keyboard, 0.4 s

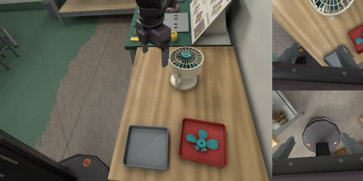R -242 501 -75, 0 100 0, -62 0 -78, 110. L 7 408 460, 0 100 0, 61 0 -79, 90. Base. Camera 1436, -11 79 61, 99 14 0

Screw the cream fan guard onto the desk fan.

esc
